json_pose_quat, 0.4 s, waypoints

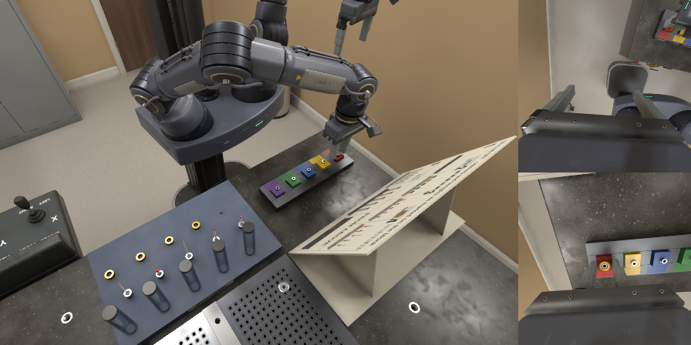R 470 100 49, 0 -1 -100, -12 -99 1, 29. L 311 302 239, 0 0 -100, 0 -100 0, 110. Base. Camera 762 -464 664, -48 43 -77, 67 74 0
{"right": {"position": [0.470, 0.100, 0.049], "rotation": [0.003, 0.998, -0.061, 0.000], "gripper": 0.029}, "left": {"position": [0.311, 0.302, 0.239], "rotation": [0.000, 1.000, 0.000, -0.001], "gripper": 0.110}, "base": [0.000, 0.000, 0.000]}

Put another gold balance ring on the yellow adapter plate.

{"right": {"position": [0.469, 0.097, 0.065], "rotation": [0.001, 0.998, -0.061, 0.001]}, "left": {"rotation": [0.000, 1.000, 0.000, 0.000]}}
